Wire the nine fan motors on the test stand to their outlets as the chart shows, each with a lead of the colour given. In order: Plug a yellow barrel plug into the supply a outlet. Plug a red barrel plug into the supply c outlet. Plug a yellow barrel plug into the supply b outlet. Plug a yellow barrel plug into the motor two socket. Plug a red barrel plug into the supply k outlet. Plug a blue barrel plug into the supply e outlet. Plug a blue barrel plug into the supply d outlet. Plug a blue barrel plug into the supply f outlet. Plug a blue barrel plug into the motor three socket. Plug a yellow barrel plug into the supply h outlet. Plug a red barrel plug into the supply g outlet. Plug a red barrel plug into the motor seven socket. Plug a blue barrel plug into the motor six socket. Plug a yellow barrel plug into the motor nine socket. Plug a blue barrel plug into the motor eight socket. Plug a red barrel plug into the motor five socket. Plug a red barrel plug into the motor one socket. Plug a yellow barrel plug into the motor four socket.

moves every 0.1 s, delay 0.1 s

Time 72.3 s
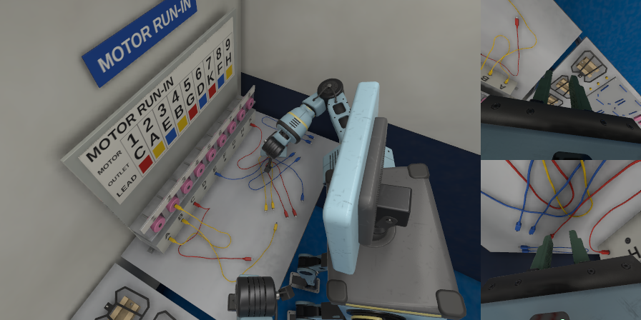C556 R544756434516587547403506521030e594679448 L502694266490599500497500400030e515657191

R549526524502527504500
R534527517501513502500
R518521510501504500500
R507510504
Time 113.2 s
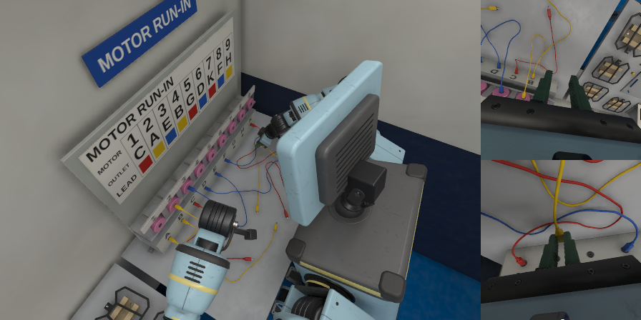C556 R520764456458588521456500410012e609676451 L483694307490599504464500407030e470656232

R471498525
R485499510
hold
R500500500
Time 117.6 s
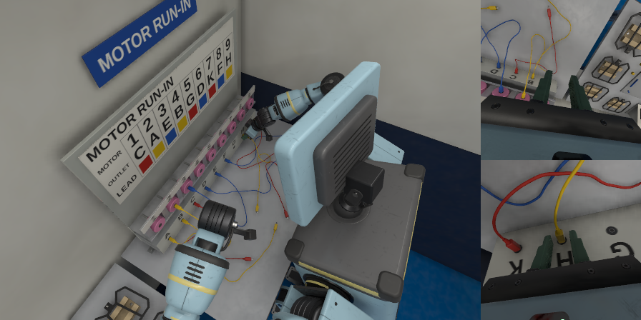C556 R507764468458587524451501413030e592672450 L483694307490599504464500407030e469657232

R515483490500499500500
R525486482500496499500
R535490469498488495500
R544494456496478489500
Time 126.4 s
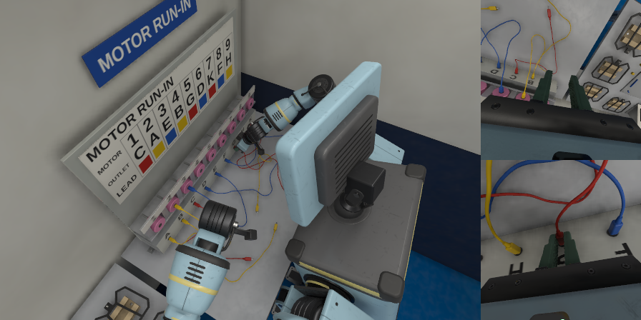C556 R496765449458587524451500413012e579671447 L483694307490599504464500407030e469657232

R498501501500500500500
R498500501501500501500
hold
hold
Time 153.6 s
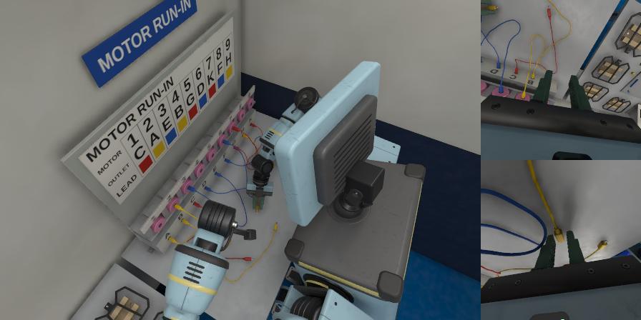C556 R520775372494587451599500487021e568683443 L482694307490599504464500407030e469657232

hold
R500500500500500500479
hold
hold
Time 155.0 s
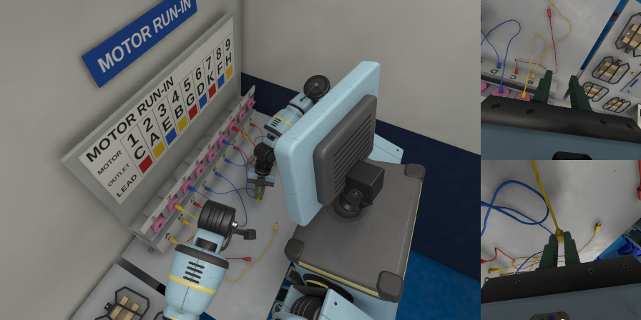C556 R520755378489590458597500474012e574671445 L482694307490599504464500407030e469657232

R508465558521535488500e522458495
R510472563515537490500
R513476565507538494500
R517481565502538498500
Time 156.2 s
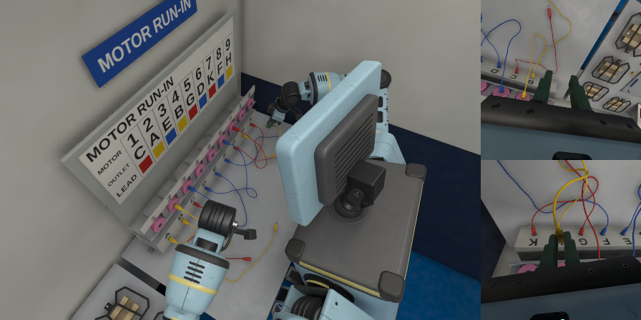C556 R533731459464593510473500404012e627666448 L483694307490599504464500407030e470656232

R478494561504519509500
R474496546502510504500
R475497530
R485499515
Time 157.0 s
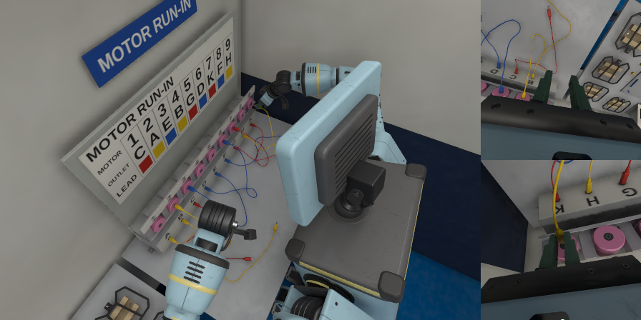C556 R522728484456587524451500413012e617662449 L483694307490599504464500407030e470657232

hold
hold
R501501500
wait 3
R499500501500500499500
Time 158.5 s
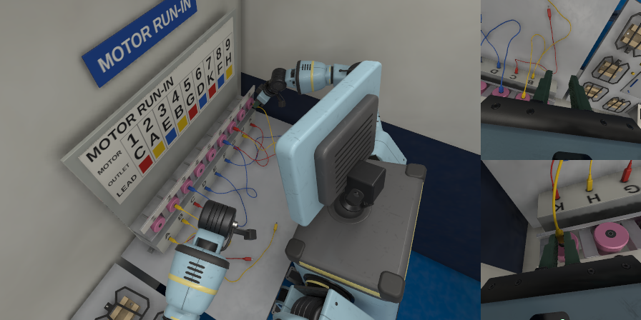C556 R519728486460589523451500413012e611660449 L483694307490599504464500407030e470657232

R493500503
R492500504
R491501504
R490501505
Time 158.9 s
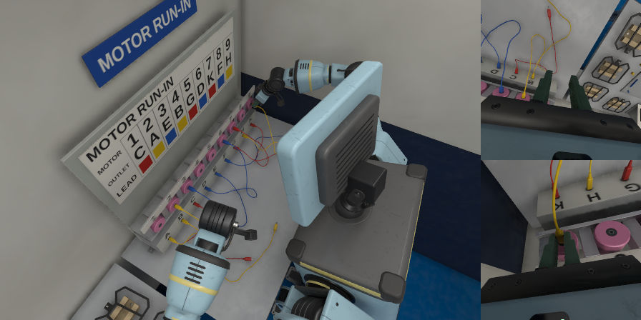C556 R518728486461589522451500413012e609659449 L483694307490599504464500407030e469657232

R489501505
R499501501500500500500
R499501501501500501500
hold
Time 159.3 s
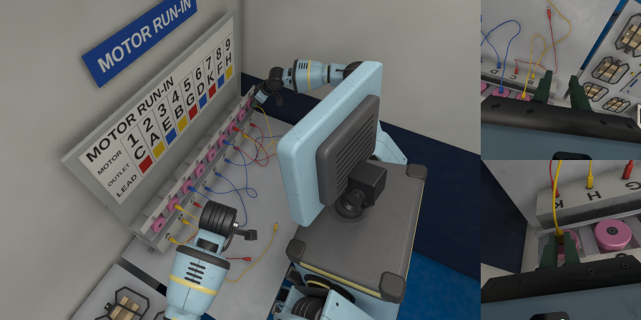C556 R517728487461589522451500413012e607659449 L483694307490599504464500407030e470657232

hold
hold
hold
R499500500500499501500
R500500499
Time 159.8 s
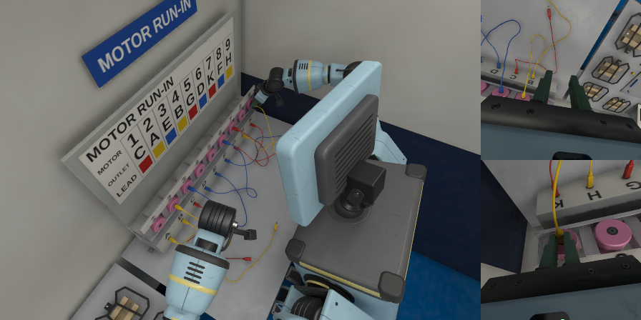C556 R517728487461589523451500413012e608659449 L483694307490599504464500407030e470657232

hold
hold
hold
R500500499500500500518
hold
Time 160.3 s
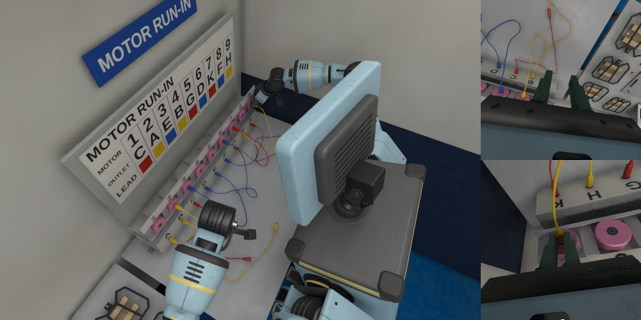C556 R517728487460589523451500413012e609659449 L483694307490599504464500407030e470657232

hold
hold
R503495499
R507487497
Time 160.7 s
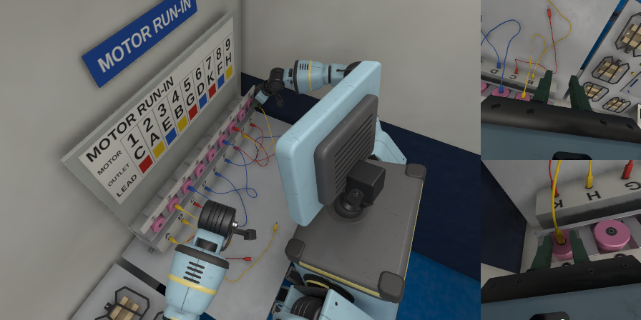C556 R517728486460589523451500413030e609659449 L482694307490599504464500407030e470657232

R516484492500499500497
R528487485500496500500
R541494478498487498495
R552500469496474493500
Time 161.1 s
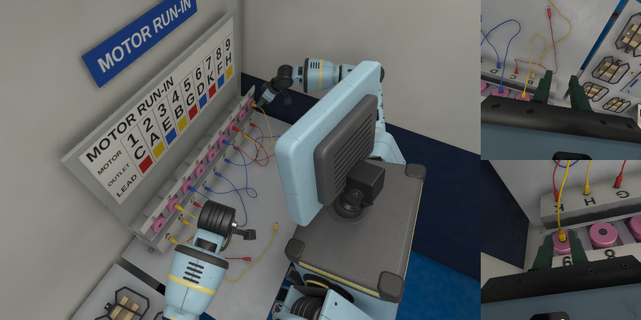C556 R526722481459589521456500410024e619660448 L482694307490599504464500407030e470657232

R552504465495464488500
R542507465495458482500
R533509469497455480497
R527510476499454482500
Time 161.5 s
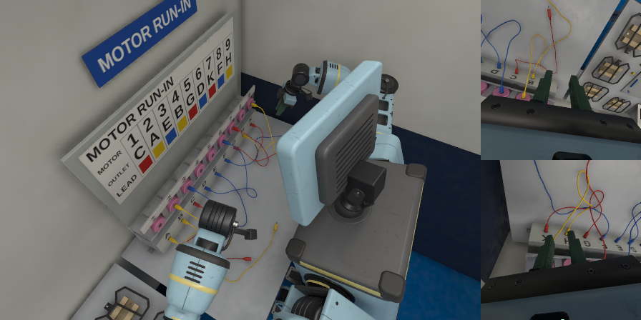C556 R546724467472596496508498400021e634671446 L483694307490599504464500407030e470657232

R524511483499453487500
R522511489498452493500e494499502
R519513495498452496500e495502502
R517515500498451497500e493499502
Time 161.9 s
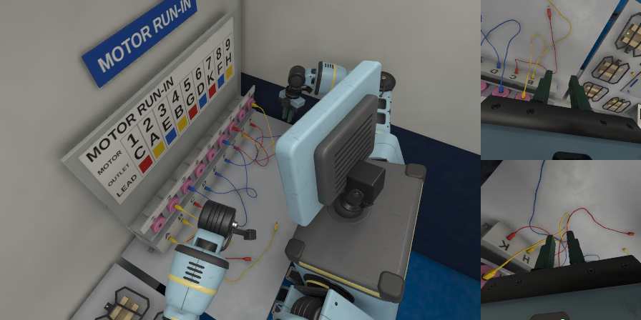C556 R556728461495598483569491429021e631669447 L483694307490599504464500407030e470657232

R517515504498451496500e492497502
R518516506498452496500
R521517507499452496500
R524519508499451496500
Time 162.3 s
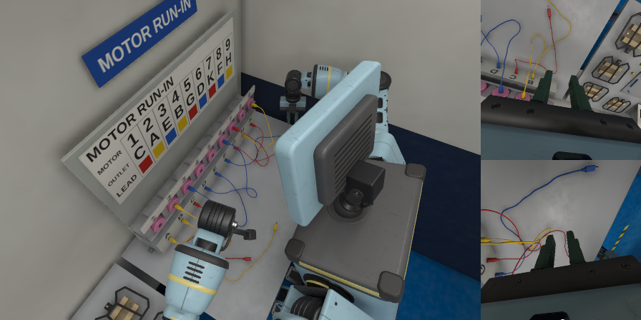C556 R563735463513598483599486492021e628669448 L482694307490599504464500407030e469657232

R528521508496452495500
R530522507491454492500
R535524507488455487500
R538526509488456482500
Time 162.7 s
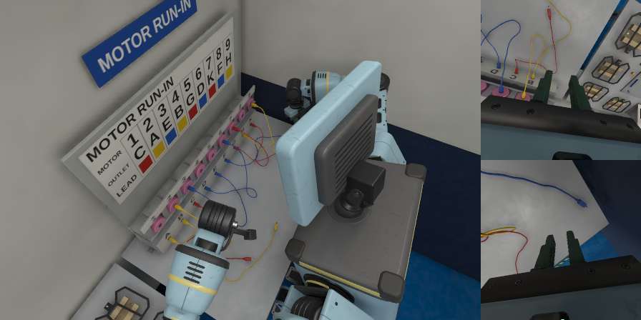C556 R576744466532594489578480559021e628670448 L483694307490599504464500407030e470657232

R540532513491460483500
R540539518496466488500
R534542516499476493500
R520539510500488497500
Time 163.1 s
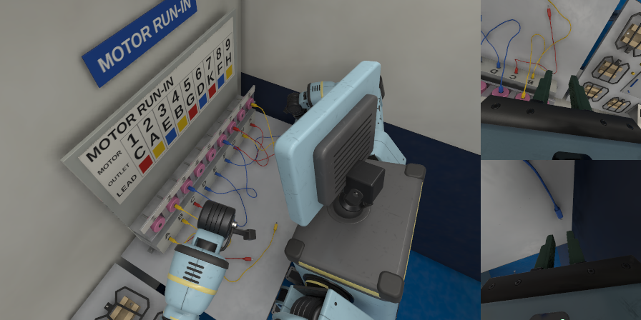C556 R593759472554584504531476592021e625672449 L482694307490599504464500407030e469657232

R508528504
R501513501
Re504504499
hold
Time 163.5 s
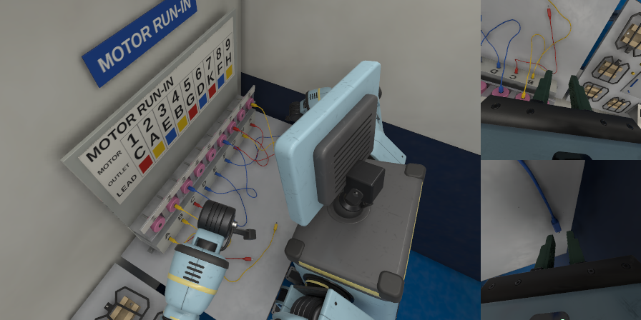C556 R596769473555583507525476594021e622674450 L482694307490599504464500407030e470657232

hold
hold
hold
hold
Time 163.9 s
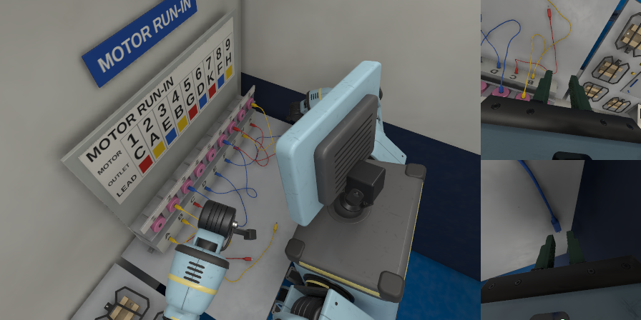C556 R596769473554584507525476594021e623675450 L482694307490599504464500407030e470657232

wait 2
R499507500
R499514501500501500500
R500515501
R500512501
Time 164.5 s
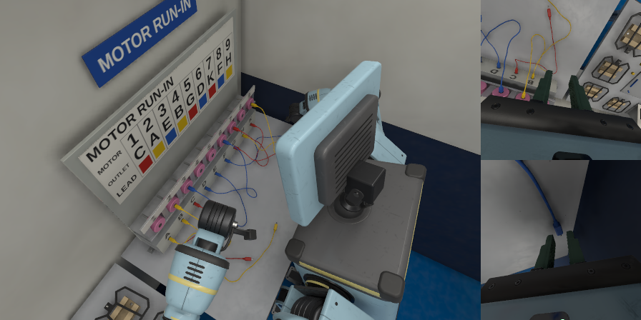C556 R596772473554584507526476594021e620675450 L483694307490599504464500407030e470657232

hold
R500502500
hold
R500501500500500501479
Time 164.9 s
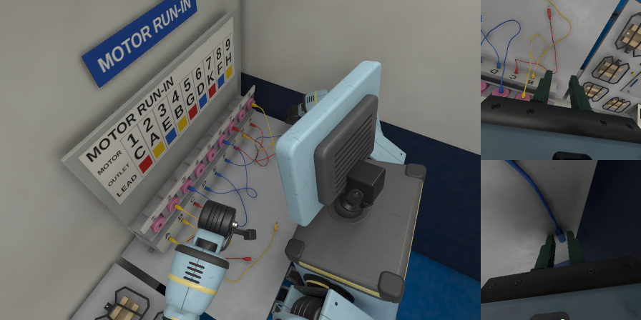C556 R596775474554584507526476593021e618675451 L483694307490599504464500407030e470657232

hold
hold
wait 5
R501500500
hold
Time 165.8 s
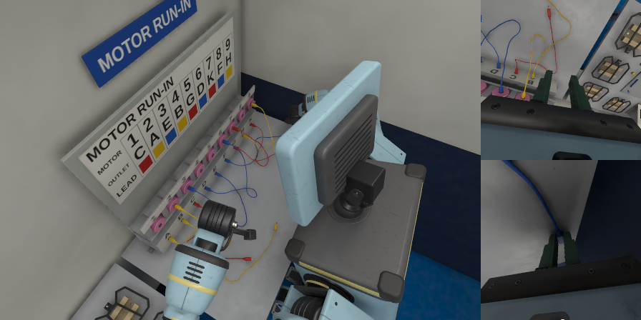C556 R596775474554584507526476593012e619676451 L483694307490599504464500407030e470657232

hold
hold
R501493500
R501484500
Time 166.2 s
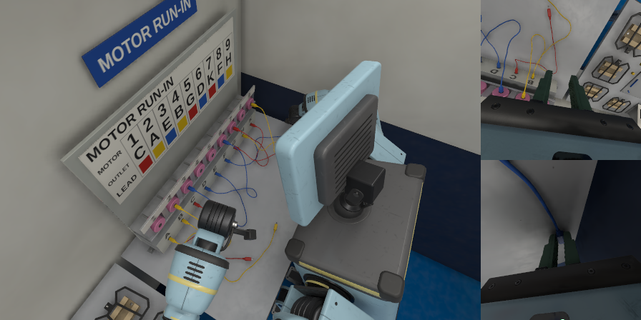C556 R596775474554584507526476593012e619676450 L482694307490599504464500407030e470657232

R498471498500501500500
R493460494500505501500
R482453487501520506500
R472453480503536511500
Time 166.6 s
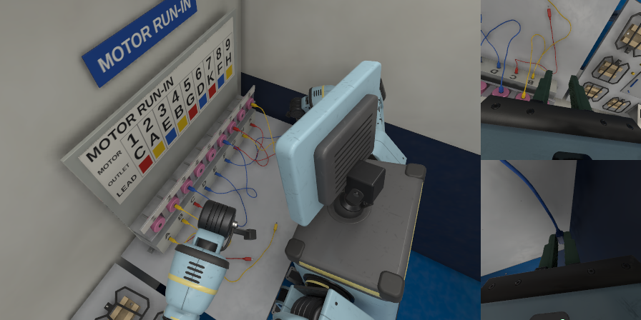C556 R594761472552585504533476592012e626674449 L483694307490599504464500407030e470657232

R465460480507543516500
R464469484511544517500
R464475488511545513500
R464479491508546509500
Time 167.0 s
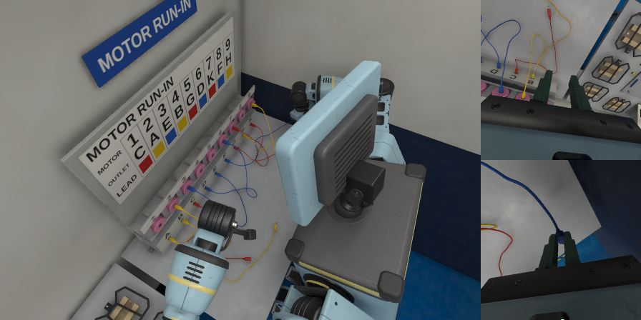C556 R580745464528595490584481551012e635676446 L483694307490599504464500407030e469657232

R464482491504547506500
R465485491501548505500
R467487491500548504500e492493502
R470489491500549504500
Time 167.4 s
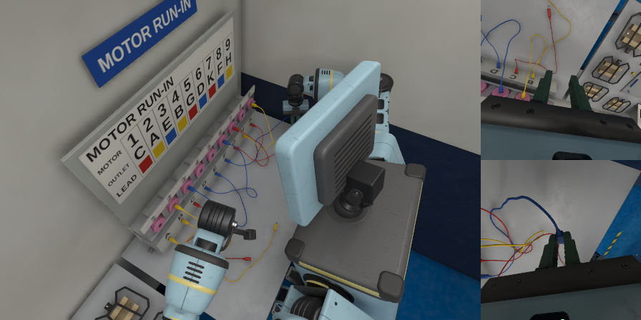C556 R564738461510598482598487484012e631671447 L482694307490599504464500407030e470657232

R473490491501549503500
R474490493502548503500
R474493495502548504500
R472494497501548506500
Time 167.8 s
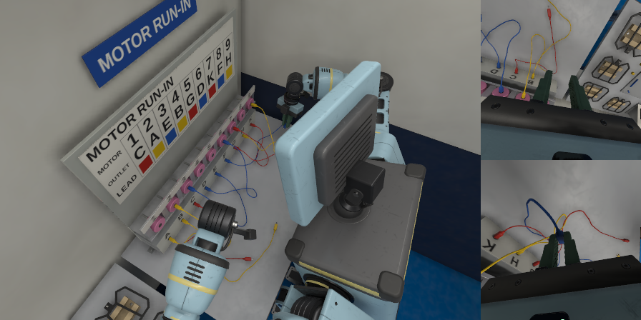C556 R553734457493598483563492423012e630670447 L483694307490599504464500407030e469657232

R469494500499547511500
R466493503499544516500
R467494504501540517500
R468495504503536516500
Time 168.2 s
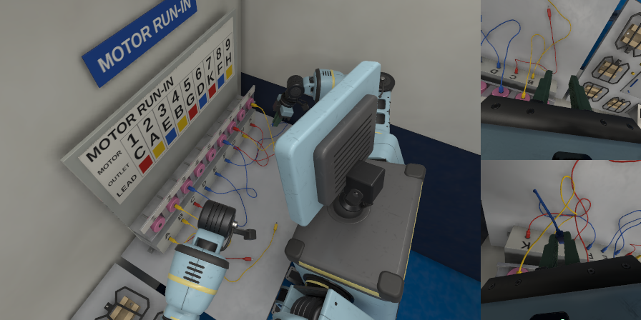C556 R539731458468595496502497400012e631670447 L483694307490599504464500407030e469657232

R462494507505533514500e484487503
R452494512505530510500e457470505
R448495514503523505500e442464503
R454496513502512502500
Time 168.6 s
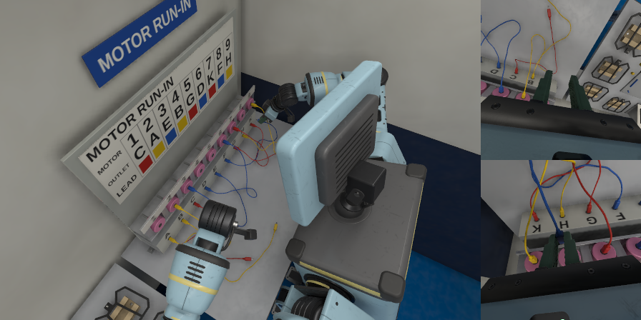C556 R521728462456588520457500410012e623663448 L483694307490599504465500407030e470657232

R469498510501504501500
R486497506
hold
hold
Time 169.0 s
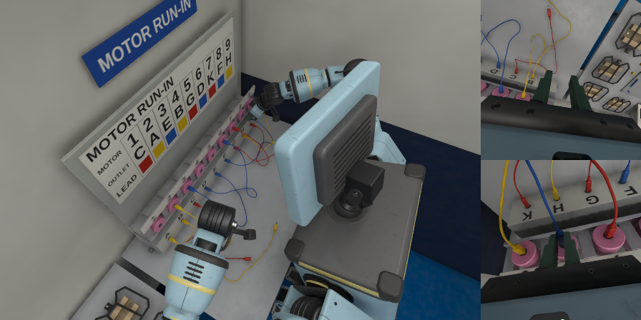C556 R510728465457587524451500413012e607656448 L482694307490599504464500407030e469657232

hold
R499501500
R498502501
R496503502500500499500
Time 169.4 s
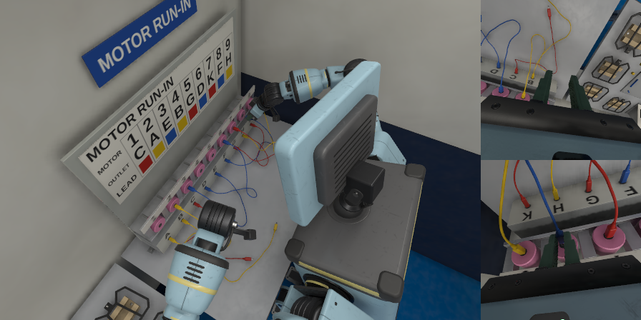C556 R510728465457587524451500413012e607656448 L482694307490599504464500407030e469657232

R495502503
R495501503
R495500503
R495500503
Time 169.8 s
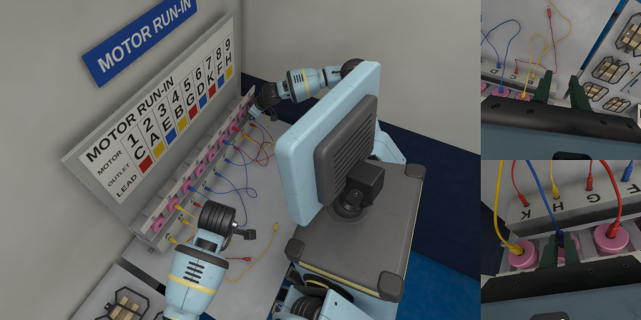C556 R508729467458587524451501413012e604656448 L482694307490599504464500407030e469657232

R493501503500499500500
R493501503
R492501504
R490501505
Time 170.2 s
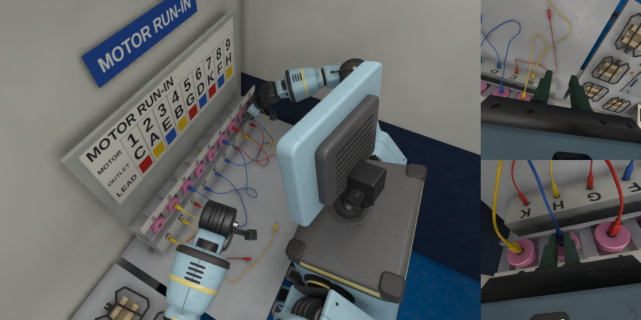C556 R508728467458588524451501413012e602655447 L483694307490599504464500407030e469657232

R489501506
R490501505
R498501501500500501500
hold
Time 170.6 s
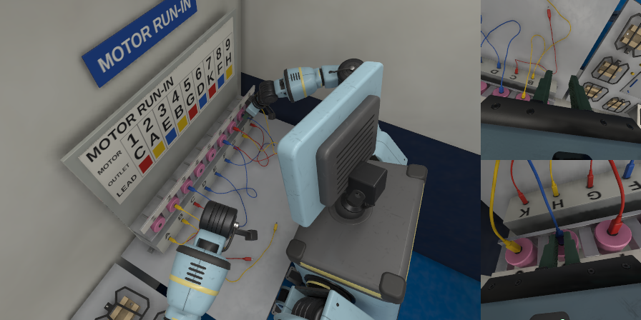C556 R507728468459588523451501413012e600655447 L483694306490599504464500407030e469657232

hold
hold
hold
hold
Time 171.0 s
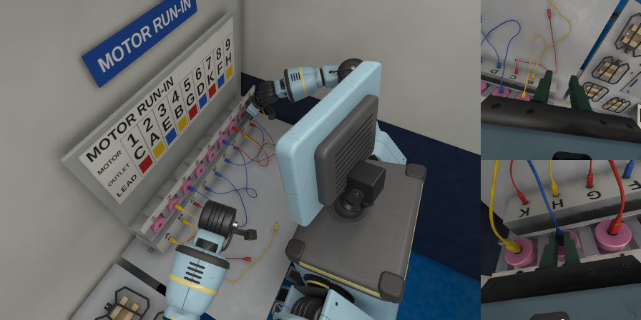C556 R507728468459588523451500413012e601655447 L483694307490599504465500407030e469657232

R499501500501499502500
R500501499
hold
hold
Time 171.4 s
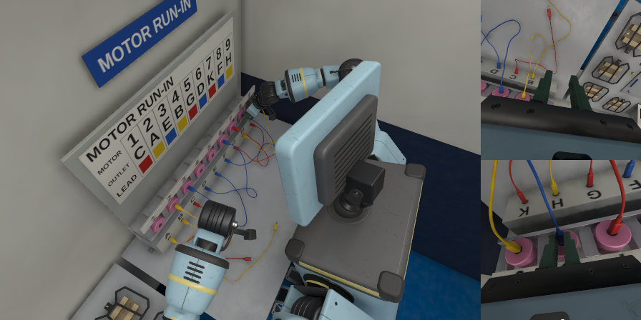C556 R507728468457587524451500413012e602655447 L483694307490599504464500407030e469657232

R500500499500500500518
hold
hold
hold
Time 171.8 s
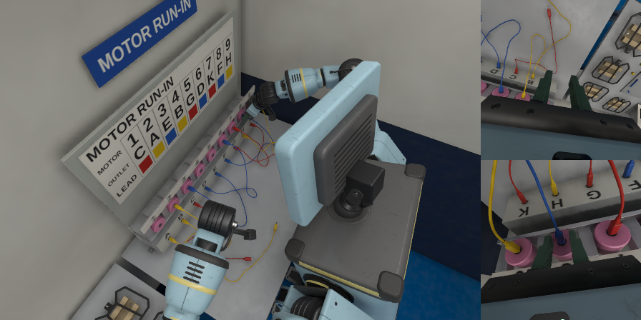C556 R507728467457587524451501413030e602655447 L482694307490599504465500407030e469657232

R501499500
R505492498
R510484494
R519485487500498499500
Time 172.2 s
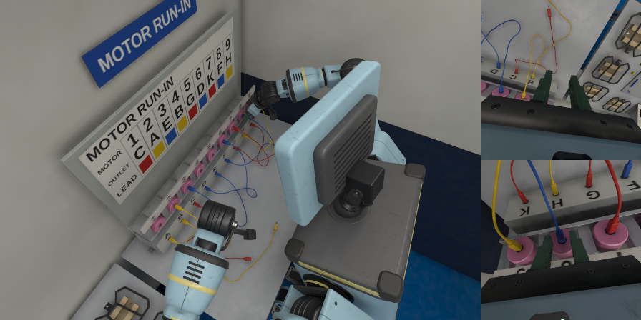C556 R508726467457587524451500413030e603655447 L482694307490599504464500407030e469657232

R528492478499494498500
R538499466497484494500
R544505456496474488500
R541511451496467481500
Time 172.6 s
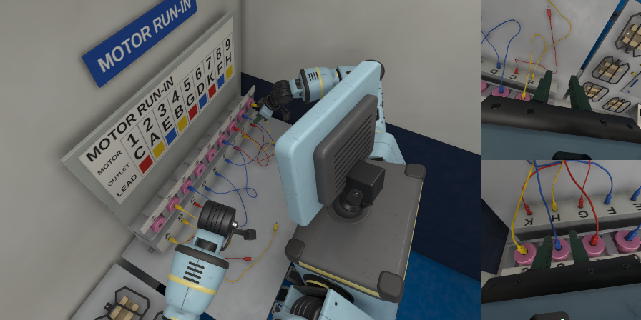C556 R521723455459590515466501406030e616657447 L483694307490599504464500407030e469657232

R534515449497463477500e495497500
R525518448499459481500
R518522448500456489500
R513524448500455495500
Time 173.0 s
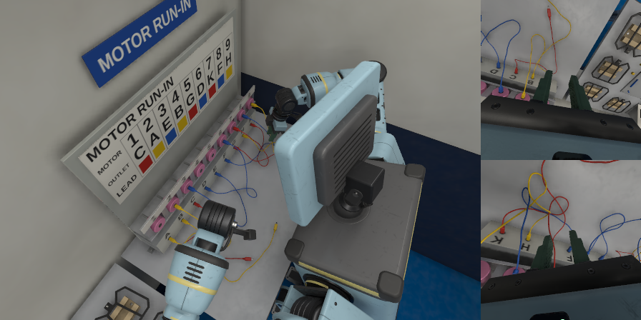C556 R534730433482598496522501403030e619658447 L482694307490599504464500407030e469657232

R512526447500455498500
R515528445499456500500
R519528443498457500500
R523527442496459502500
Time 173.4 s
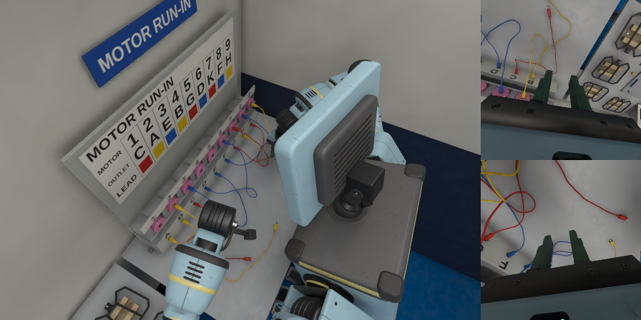C556 R540741410490599487578500437030e611657448 L482694307490599504464500407030e469657232

R525527443492461503500e479512503
R526528443484463504500e482521504
R525528443478464503500e480527506
R525530446479465501500
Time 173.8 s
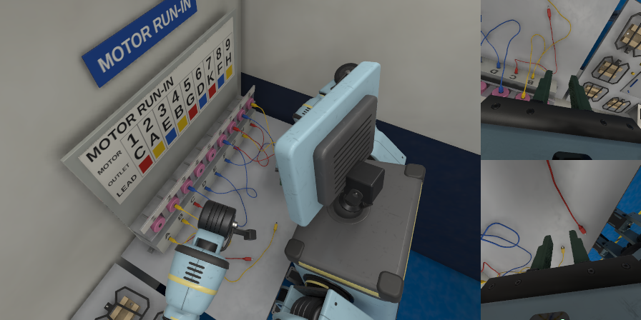C556 R551753386498594467600498490030e601661449 L483694307490599504464500407030e469657232

R523532451484469499500
R517531464491482499500
R509527479497494500500
R504517491
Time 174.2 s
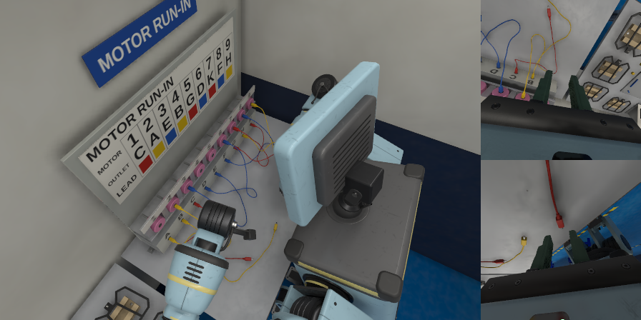C556 R560766368514586452596499527030e584672448 L482694307490599504464500407030e469657232

hold
hold
hold
R500500500
hold
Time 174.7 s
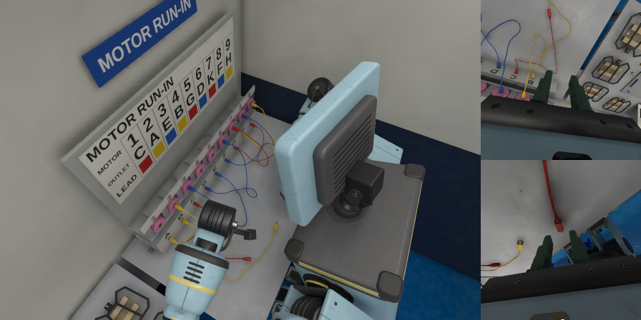C556 R560769366514587452596500527030e581675448 L482694307490599504464500407030e469657232

R500505501
R499515501500501500500
R499519501
R500515500
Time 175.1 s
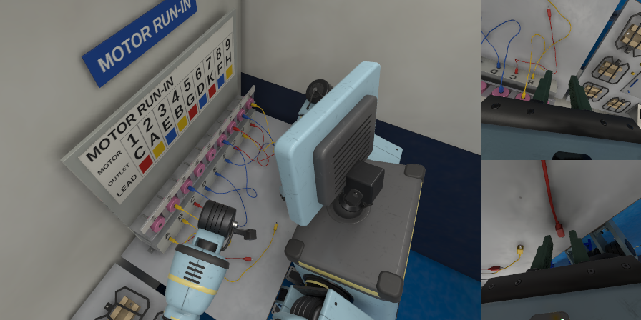C556 R560773366513587452597500526030e580677447 L483694307490599504464500407030e469657232

R500509500
hold
hold
R500501500500500501471
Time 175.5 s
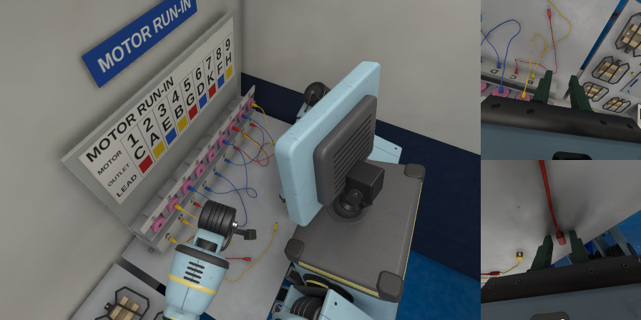C556 R560775366513587452597500526029e578679447 L483694307490599504464500407030e469657232

hold
R498501500
hold
hold
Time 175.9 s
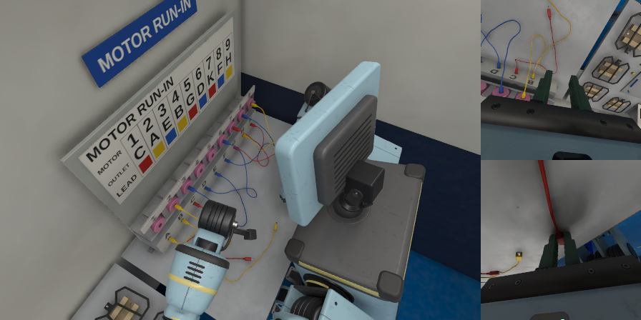C556 R560775367513587452597500526012e578679447 L483694307490599504464500407030e469657232

hold
R500494500
R499487501501501500500
R493480504503509499500e513488503
R486478508505517498500
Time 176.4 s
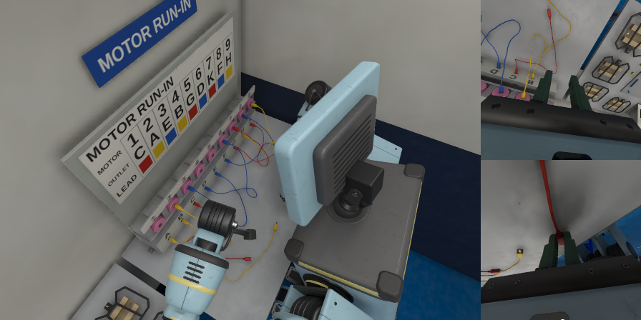C556 R560773367512587452597500525012e579677447 L482694307490599504464500407030e469657232

R480481511511522497500
R478485513516525496500e493487497
R476484514518527495500e490492496
R469480518515535493500e492491496
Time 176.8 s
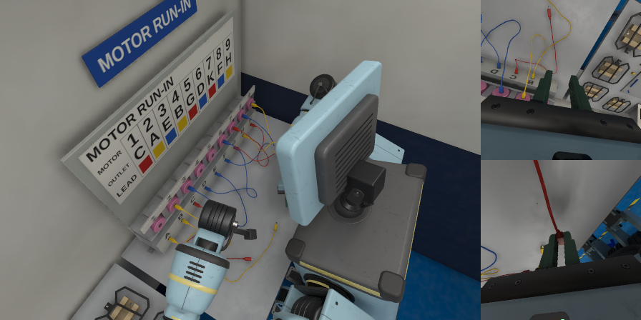C556 R552765371503593464600495495012e581671447 L483694307490599504464500407030e470657232

R460475521511542491500
R454473523504546491500
R451472522498548494500
R449471523495549496500e507491501
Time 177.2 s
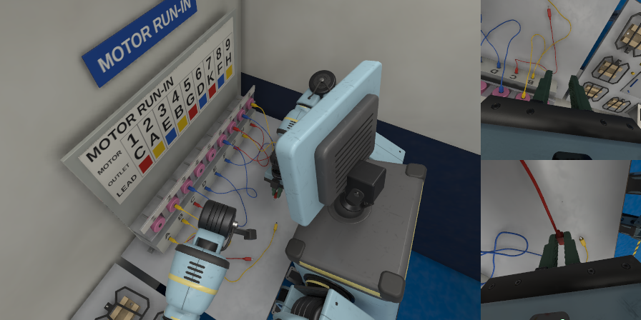C556 R536755380498598479579488439012e578665445 L483694307490599504464500407030e470656232

R449471523494548498500
R451473522493547503500
R453474520493546509500
R458477519495541514500e509493501
